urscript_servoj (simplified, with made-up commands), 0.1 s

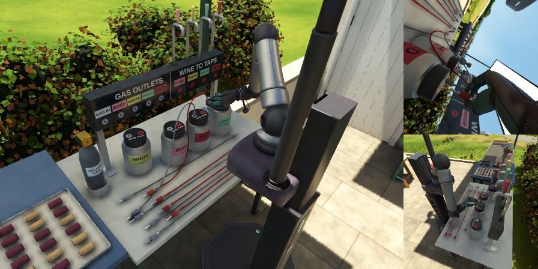R joints 38 55 -8 102 74 97 118, 488 -104 285, 88 45 -16, -45 89 4, 9, tips 15 32 124, 25 58 126, 7 56 125, -10 43 56, -22 42 51. Torso joints 771. Base. Camera -287 766 993, 53 -57 -62, -70 -71 5
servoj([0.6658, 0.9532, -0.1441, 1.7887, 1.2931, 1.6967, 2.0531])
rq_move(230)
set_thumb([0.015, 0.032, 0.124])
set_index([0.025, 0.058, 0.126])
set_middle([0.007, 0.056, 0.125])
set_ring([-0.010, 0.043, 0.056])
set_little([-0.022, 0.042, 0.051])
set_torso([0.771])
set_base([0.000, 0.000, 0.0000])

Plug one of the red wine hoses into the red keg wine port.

servoj([0.6688, 1.0308, -0.0930, 1.7395, 1.3641, 1.6913, 2.0175])
rq_move(255)
set_thumb([0.018, 0.059, 0.113])
set_index([0.022, 0.044, 0.120])
set_middle([0.005, 0.043, 0.118])
set_ring([-0.011, 0.043, 0.055])
set_little([-0.021, 0.042, 0.051])
